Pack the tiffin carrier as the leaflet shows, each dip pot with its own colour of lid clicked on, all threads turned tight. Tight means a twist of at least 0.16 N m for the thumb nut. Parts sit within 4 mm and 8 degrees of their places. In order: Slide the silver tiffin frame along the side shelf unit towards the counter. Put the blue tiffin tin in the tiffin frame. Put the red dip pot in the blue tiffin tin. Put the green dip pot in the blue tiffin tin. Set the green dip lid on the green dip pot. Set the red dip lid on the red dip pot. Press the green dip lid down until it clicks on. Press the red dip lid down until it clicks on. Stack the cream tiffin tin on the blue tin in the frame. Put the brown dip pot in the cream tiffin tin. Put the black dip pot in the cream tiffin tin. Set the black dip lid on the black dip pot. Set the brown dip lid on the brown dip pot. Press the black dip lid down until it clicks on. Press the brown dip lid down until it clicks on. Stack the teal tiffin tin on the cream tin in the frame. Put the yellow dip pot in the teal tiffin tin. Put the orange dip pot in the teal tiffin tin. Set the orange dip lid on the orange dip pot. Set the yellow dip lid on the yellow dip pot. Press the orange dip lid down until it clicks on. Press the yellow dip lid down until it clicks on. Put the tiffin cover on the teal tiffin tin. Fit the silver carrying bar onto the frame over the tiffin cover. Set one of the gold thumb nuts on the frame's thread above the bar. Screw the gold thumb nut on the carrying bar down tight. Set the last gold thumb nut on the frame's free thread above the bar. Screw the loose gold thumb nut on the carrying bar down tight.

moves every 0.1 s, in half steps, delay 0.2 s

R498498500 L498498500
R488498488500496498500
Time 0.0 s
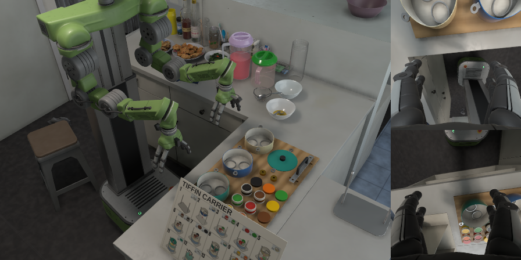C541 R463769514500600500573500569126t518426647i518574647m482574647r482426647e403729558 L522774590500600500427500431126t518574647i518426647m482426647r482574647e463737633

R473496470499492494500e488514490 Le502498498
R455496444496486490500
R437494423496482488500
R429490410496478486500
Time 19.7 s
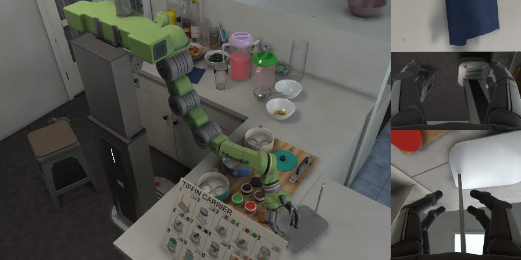C541 R568791444529580447588500548051t518468647i518534647m482531647r482469647e499756534 L445774716500600500575500434126t518574647i518426647m482426647r482574647e407737654

R480474540
R471468547502500502500
R471466547509500505500
R473466545527500516500
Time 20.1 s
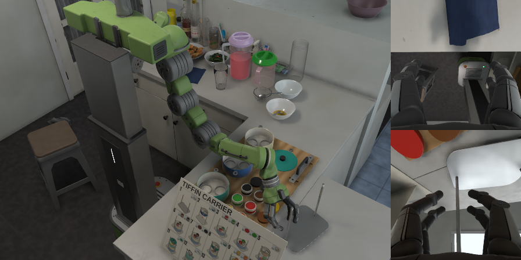C541 R566788449529580447587500548047t518469647i518531647m482531647r482469647e497757537 L445774716500600500575500434126t518574647i518426647m482426647r482574647e407737654

R474468543547500527500
R478468538562500533500
R481470533566502534500
R484472525555502530500
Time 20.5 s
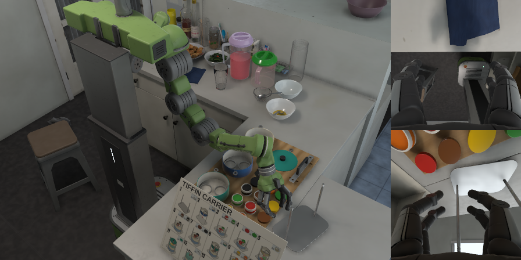C541 R560782459521590461587501549047t518469647i518531647m482531647r482469647e499753536 L444774716500600500575500434126t518574647i518426647m482426647r482574647e407737654

R489480518538500520500
R492488511520500511500
hold
hold
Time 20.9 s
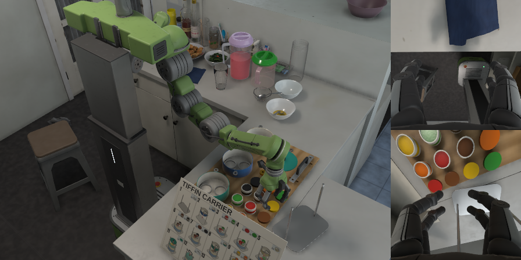C541 R557778466502600497588500548047t518469647i518531647m482531647r482469647e507736524 L445774716500600500575500434126t518574647i518426647m482426647r482574647e407737654

hold
Rm500501500r500499500
Rt500489502i500511502m500511502r500489502
Rt500466500i500535500m500535500r500465500
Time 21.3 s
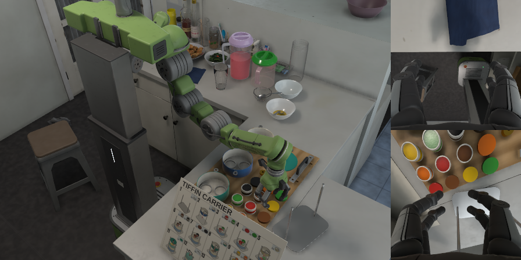C541 R557777466500600500588500548047t518469647i518531647m482531647r482469647e508734523 L445774716500600500575500434126t518574647i518426647m482426647r482574647e407737654

Rt500444490i500557490m500557490r500442490
Rt500443480i500558482m500558482r500442482
Rt500462480i500541480m500541480r500459480
hold
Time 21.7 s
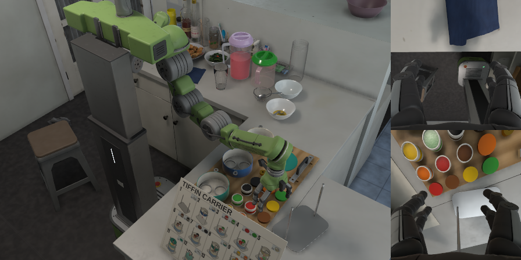C541 R557777466500600500588500548126t518426644i518572645m482572645r482428646e508734523 L445774716500600500575500434126t518574647i518426647m482426647r482574647e407737654

Rm500508494
hold
hold
R490502524500498500500t500502501i500497502m500496502r500503502
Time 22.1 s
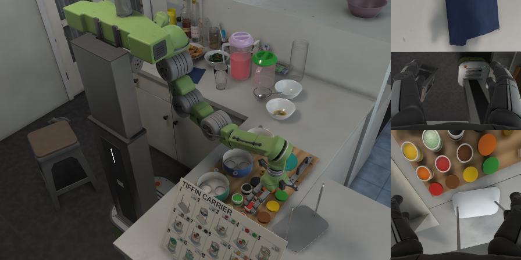C541 R557777466500600500588500548126t518399628i518600630m482602629r482400630e508734523 L445774716500600500575500434126t518574647i518426647m482426647r482574647e407737654

R480506552t500508507i500490506m500489506r500509506
R471510582500498500500t500512510i500487508m500487508r500513508
R467512598500496500500t500512510i500488508m500487508r500512508
R463516609t500503502i500497502m500496503r500502501
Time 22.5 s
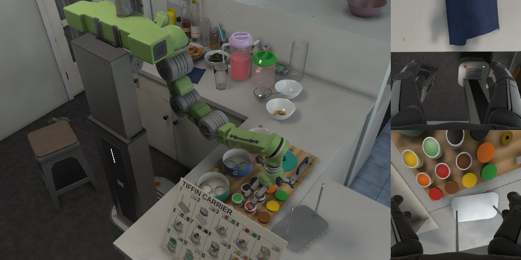C541 R554778473500600499587500549126t518404631i518595633m482595633r482405634e506736527 L445774716500600500575500434126t518574647i518426647m482426647r482574647e407738654

R461516614502496502500t500511505i500484507m500482508r500515506
R461516614502496502500t500503502i500498501m500497502r500502501
R463518611502496502500t500507504i500488506m500489505r500513506
R463518611504496501500t500513506i500477508m500479507r500524508
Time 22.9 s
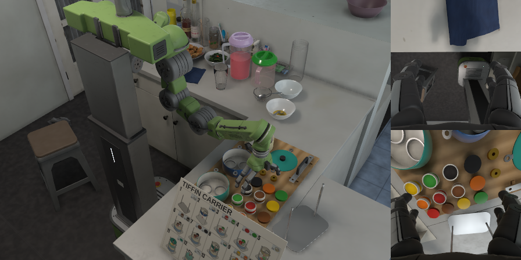C541 R546782498501600499586500551126t518417640i518580641m482580641r482419641e492746547 L445774716500600500575500434126t518574647i518426647m482426647r482574647e407737654

R461518612504496501500t500498499i500503499m500504499r500496499
R461518612502496502500t500500501i500505499m500505499r500494499
R463518609502496502500t500491496i500517493m500515494r500483493
R468514594i500508496
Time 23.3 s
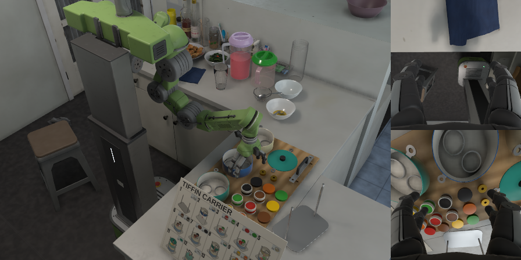C541 R539785518501600499585500553126t518421642i518573645m482574645r482427645e482749558 L445774716500600500575500434126t518574647i518426647m482426647r482574647e407737654

R474512575502498502500t500497498
R482510550502498502500r500498499
R489506530
R494502513m500501500
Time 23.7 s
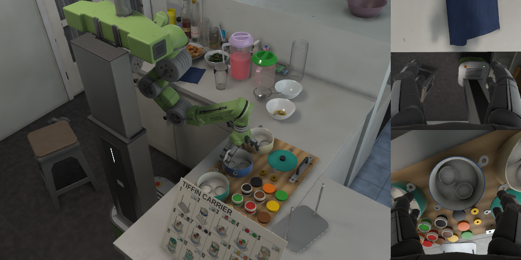C541 R533788537500600499583500555126t518415640i518584640m482584640r482415640e469753569 L444774716500600500575500434126t518574647i518426647m482426647r482574647e407737654

hold
hold
hold
hold
R500502500
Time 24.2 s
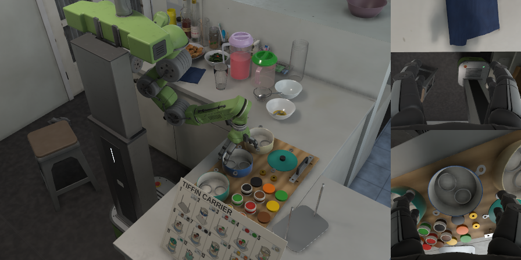C541 R533788538500600500583500555126t518415640i518585640m482585640r482415640e468753569 L444774716500600500575500434126t518574647i518426647m482426647r482574647e407737654

hold
hold
hold
R498514498
R498532498e494516503
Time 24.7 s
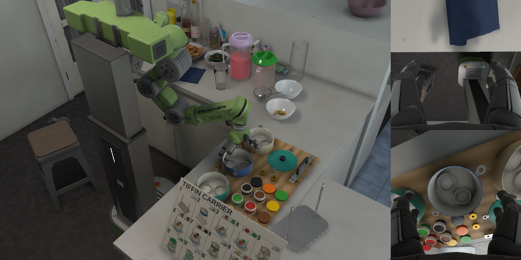C541 R533788539500600500583500555126t518415640i518585640m482585640r482415640e468753569 L444774716500600500575500434126t518574647i518426647m482426647r482574647e407737654

R498544498e490518504
R498544500
R500534500
R500522498
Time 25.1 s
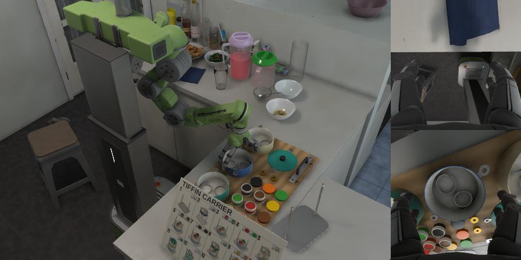C541 R533795539499600500583500555126t518415640i518585640m482585640r482415640e467757570 L444774716500600500575500434126t518574647i518426647m482426647r482574647e407738654

R498512498
R498504498
hold
hold
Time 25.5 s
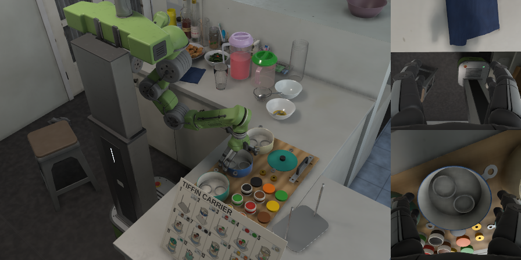C541 R533800539500600500583500555126t518415640i518585640m482585640r482415640e466759570 L445774716500600500575500434126t518574647i518426647m482426647r482574647e407738654

hold
Rt500502502i500498502m500496503r500503502
Rt500508505i500492505m500490506r500509505
Rt500511506i500488506m500486506r500512506
Rt500511505i500487505m500486504r500512505
Rt500508503i500488503m500488502r500510503
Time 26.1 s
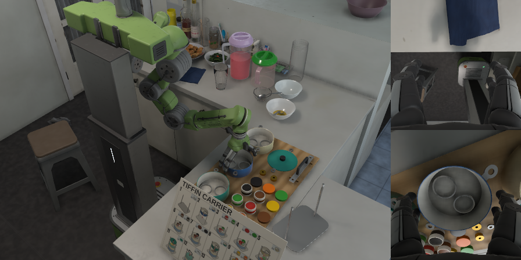C541 R533799539500600500583500555126t518422644i518579644m482578645r482422644e466759570 L444774716500600500575500434126t518574647i518426647m482426647r482574647e407738654

Rt500505501i500490501m500490500r500504501
Rt500494497i500494501m500498501r500503501
R500494498t500502501i500486504m500484504r500517505
R503474493500502498500t500514504i500473505m500471505r500533506e506482497
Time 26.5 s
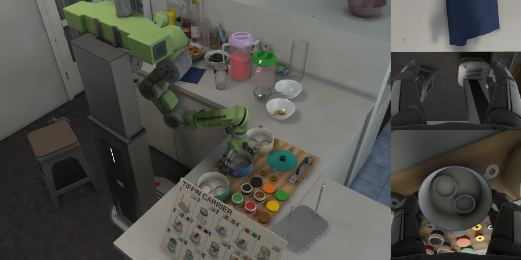C541 R533800539499600500583500555126t518426645i518569646m482569645r482426645e466759570 L444774716500600500575500434126t518574647i518426647m482426647r482574647e407738654

R510450484500506498500t500523506i500459504m500458503r500545505
R530430463500514500500r500545505
R549424441500522500500
R566424429500526500500
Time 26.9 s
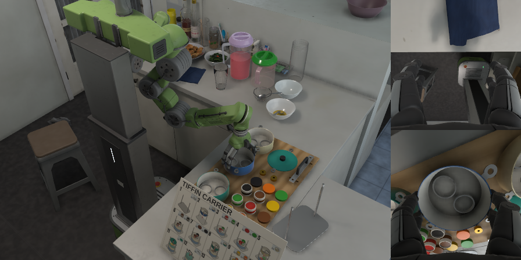C541 R536791535500600500586500551124t519427646i518567647m482567647r482428646e471754568 L444774716500600500575500434126t518574647i518426647m482426647r482574647e407737654

R573434424500528500500
R576442421500528500500
R576444419500528498500
R574440419500528498500
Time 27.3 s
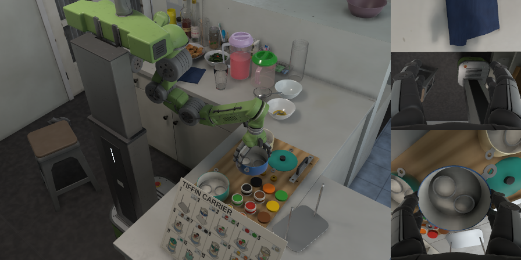C541 R548779522499600500593501536124t519427646i518567647m482567647r482428646e484745560 L445774716500600500575500434126t518574647i518426647m482426647r482574647e407737654

R572436420497530496500
R567430424497530496500
R563422427497532496500
R560416430498532498500
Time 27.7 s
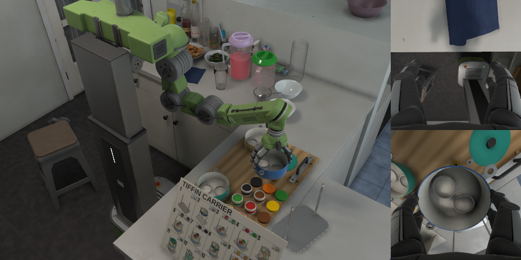C541 R566766504499600501599501513124t519427646i518567647m482567647r482428646e506730543 L445774716500600500575500434126t518574647i518426647m482426647r482574647e407737654

R556414432498530498500
R547424440497526496500
R537436452497522496500
R525456468499516496500
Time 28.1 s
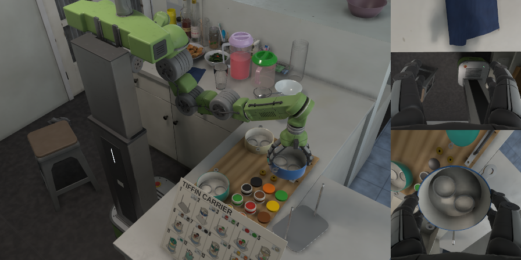C541 R578750490499600501600501492124t519427646i518567647m482567647r482428646e520714532 L445774716500600500575500434126t518574647i518426647m482426647r482574647e407737654

R513472482499508496500
R505488493498504498500
hold
hold
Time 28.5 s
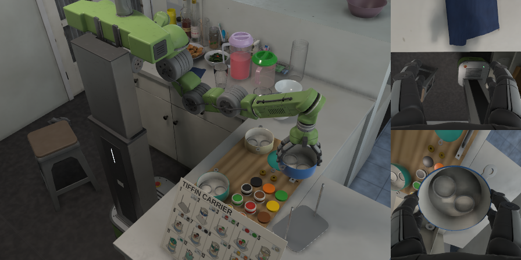C541 R582744485500600500599501484124t519427646i518567647m482567647r482428646e524708528 L445774716500600500575500434126t518574647i518426647m482426647r482574647e407737654

R496496501
hold
hold
hold
Re494468503
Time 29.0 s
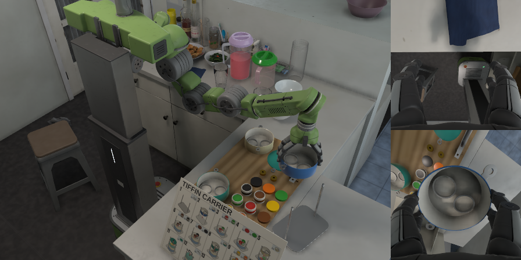C541 R582743486500600500599500484124t519427646i518567647m482567647r482428646e524709528 L445774716500600500575500434126t518574647i518426647m482426647r482574647e407737654

hold
R496496501
hold
R496496501
hold
Rt499519505m501459502
B496498501
B486491503
B473481505
B463474507
B458471508
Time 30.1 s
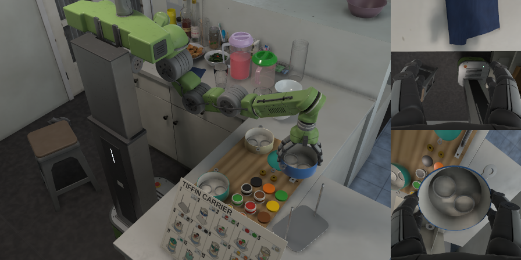C541 R582743485500600499599500484124t518427646i518567647m482567647r482428646e523709526 L444775715500600500575500434126t518574647i518426647m482426647r482574647e406737652

B461473508
B471479506
B485490503
hold
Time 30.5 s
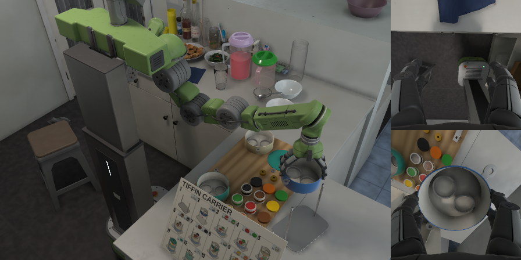C541 R581744466500600500599500486124t518427646i518567647m482567647r482428646e523709509 L439773694500600501577501436126t518574647i518426647m482426647r482574647e402737632

hold
hold
hold
Rr501545505
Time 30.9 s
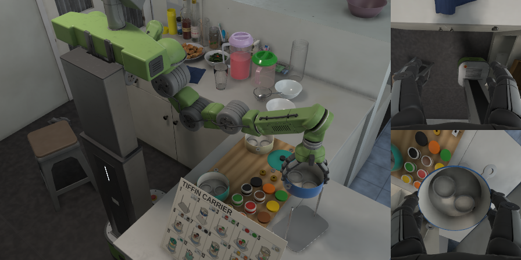C541 R582743465500600500599500487124t518427646i518567647m482567647r482428646e522708506 L438775691500600500577500436126t518574647i518426647m482426647r482574647e402738628

hold
hold
hold
hold
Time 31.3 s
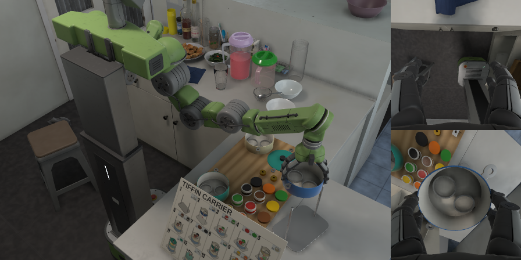C541 R582744463500600500599500487124t518427646i518567647m482567647r482428646e522709505 L438774690500600501577501436126t518574647i518426647m482426647r482574647e402737628

hold
R486522504
R481550505e482540511
R486570502e481546509
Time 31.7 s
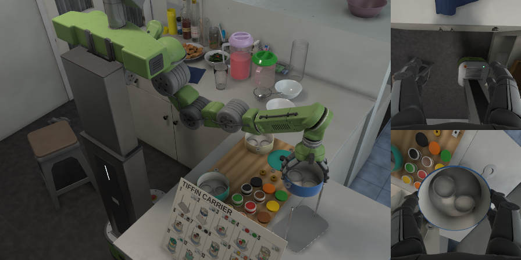C541 R582743465500600499599500487124t518427646i518567647m482567647r482428646e522708506 L438775691500600500577500436126t518574647i518426647m482426647r482574647e402737628

R499566496e494538503 Le500498500
R503552493e500526498
R503530493e502514498
R501510496e502506498 Le500498500
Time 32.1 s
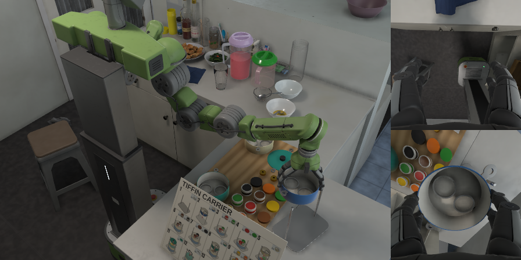C541 R580756465500600500599500487124t518427646i518567647m482567647r482428646e520717507 L438774691500600500577500436126t518574647i518426647m482426647r482574647e402737628

R498500498e498500498
hold
Rt499518504r501546505
hold
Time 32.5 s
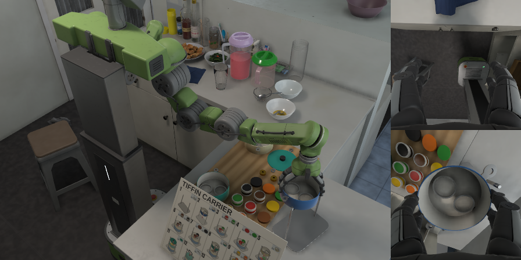C541 R581760464500600500599500487124t518427646i518567647m482567647r482428646e520719507 L438774691500600500577500436126t518574647i518426647m482426647r482574647e402737628

hold
R498496498
hold
hold
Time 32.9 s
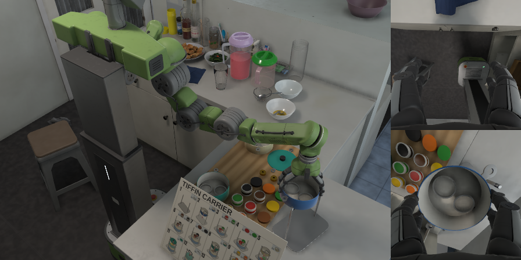C541 R581760464500600500599500487124t518427646i518567647m482567647r482428646e520718507 L438774691500600500577500436126t518574647i518426647m482426647r482574647e402737628

R496496499
hold
hold
R506498489
R514500475502502498500
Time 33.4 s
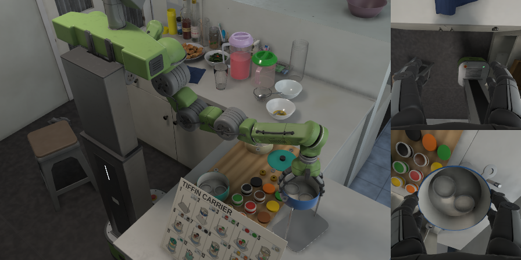C541 R581760464500600500599500487124t518427646i518567647m482567647r482428646e520718507 L438774691500600500577500436126t518574647i518426647m482426647r482574647e402737628

R519500469
R517500469
R514496475
R510496484
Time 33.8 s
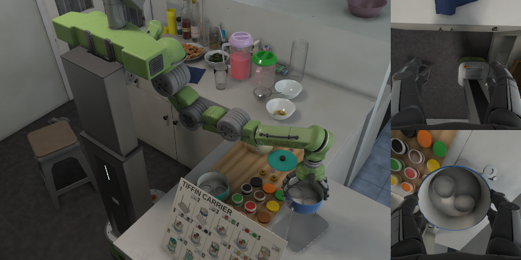C541 R585761460500600501599500486124t518427646i518567647m482567647r482428646e523717503 L438774691500600500577500436126t518574647i518426647m482426647r482574647e402737628

R503500493500500498500
R498504498
R498506498
R498508500
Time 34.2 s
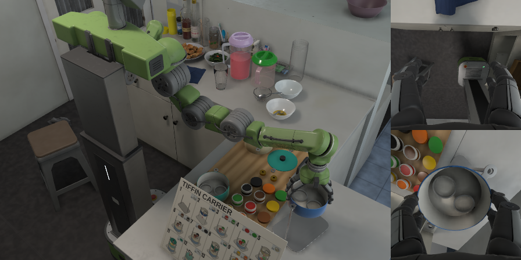C541 R587761457500600501599500486124t518427646i518567647m482567647r482428646e525715501 L438774691500600500577500436126t518574647i518426647m482426647r482574647e402737628

hold
R496500501
hold
hold
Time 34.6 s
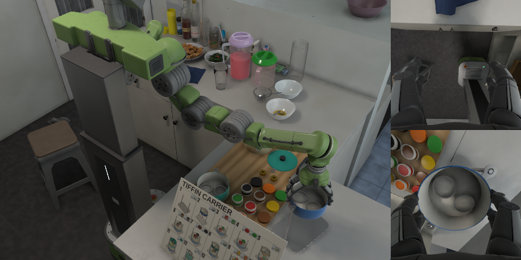C541 R587763457501600501599499486124t518427646i518567647m482567647r482428646e525716501 L438774691500600500577500436126t518574647i518426647m482426647r482574647e402737628

hold
R496500501
R496504501
R496508501
R498508500
R498508500
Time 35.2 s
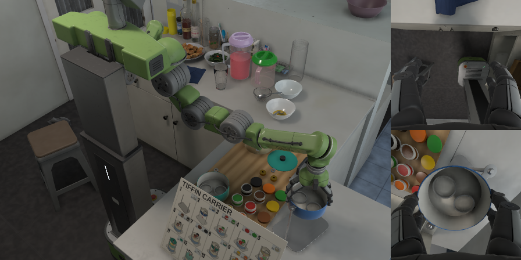C541 R587764457501600501599499486124t518427646i518567647m482567647r482428646e525717501 L438774691500600500577500436126t518574647i518426647m482426647r482574647e402737628

R498506500
hold
hold
hold
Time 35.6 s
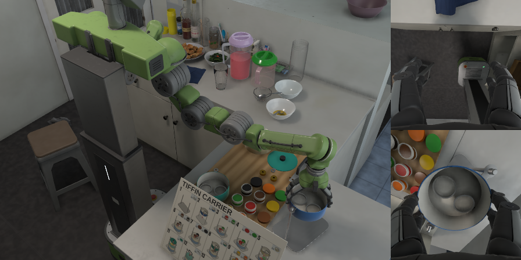C541 R587766457501600501599499486124t518427646i518567647m482567647r482428646e525718501 L438774691500600500577500436126t518574647i518426647m482426647r482574647e402737628

R496520501
R496548501
R496570501
R498574498
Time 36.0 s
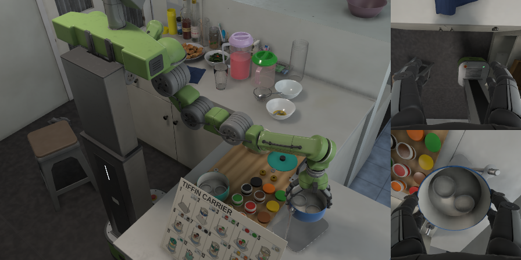C541 R587771457500600501599500486124t518427646i518567647m482567647r482428646e525721501 L438774691500600500577500436126t518574647i518426647m482426647r482574647e402737628

R496580501
R496580501
R496574501
R498566500
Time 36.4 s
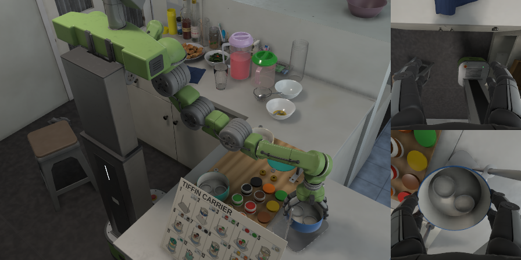C541 R587786457500600501599500486124t518427646i518567647m482567647r482428646e524727501 L438774691500600500577500436126t518574647i518426647m482426647r482574647e402737628

R498546500t500517504i500462503m500458502r500547504
R498528500
R498510498
hold
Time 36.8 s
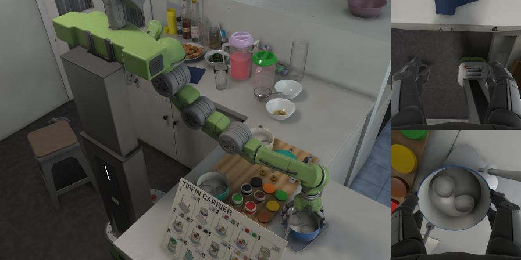C541 R587799457500600501599500486124t518427646i518567647m482566647r482428646e524732502 L438774691500600500577500436126t518574647i518426647m482426647r482574647e402737628

hold
hold
R495496507500486500500t500519505i500459503m500455502r500550504
R492496515498472500500t500521505i500457502m500453501r500553503
R490498526498468500500i500456502m500452501
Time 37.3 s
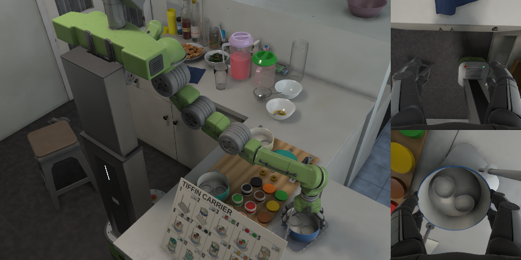C541 R587800457501600501599500487124t519427645i518567647m482566647r482428646e524732502 L438774691500600500577500436126t518574647i518426647m482426647r482574647e402737628

R489498532498470500500
R489498530500480500500
R489498522
R492498513
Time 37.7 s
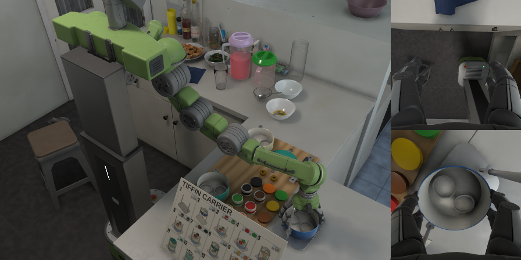C541 R586800460500600499600500505124t519427646i518567647m482566647r482428646e522736505 L438774691500600500577500436126t518574647i518426647m482426647r482574647e402737628

hold
hold
hold
R497500505t500511504i500478504m500476504r500527506
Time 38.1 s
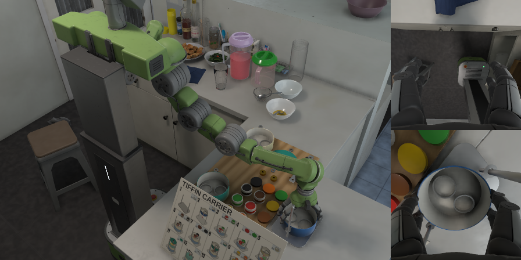C541 R585800463501600499600499509124t519427646i518567647m482567647r482428646e520738507 L438774691500600500577500436126t518574647i518426647m482426647r482574647e402737628

Rt500501500i500500501m500500501r500500501
Rt500499500i500501500m500501500r500499500
Rt500498500i500501500m500501500r500499500
Rt500498500i500500501m500500501r500499500
R496494503500498500500t500498500i500501501m500501501r500498500
R496478501t500494497i500509497m500509497r500493497
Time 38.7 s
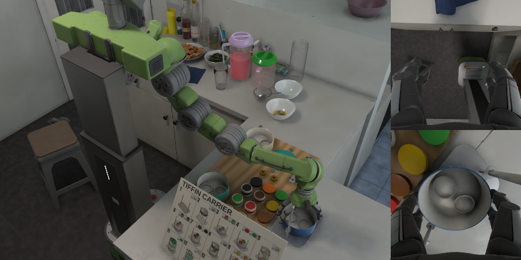C541 R585800463500600500600500509126t519424645i518570647m482570647r482425645e521738507 L438774691500600500577500436126t518574647i518426647m482426647r482574647e402737628

R498462500500500500500t500492495i500512494m500514493r500490494
R498460498t500494496r500494496
R498470500m500506496r500497498
R496484499m500501499
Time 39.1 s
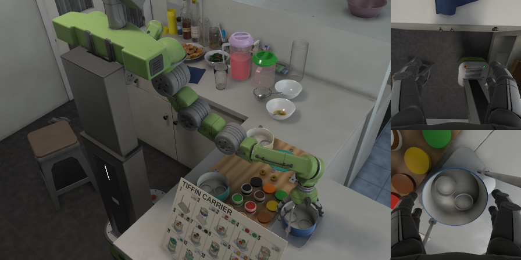C541 R585794463501600499600500509126t519417641i518580643m482582642r482417641e521737507 L438774691500600500577500436126t518574647i518426647m482426647r482574647e402737628

Rt500500501
hold
R498498500
R494496503500504500500t500505502i500497502m500499501r500503502
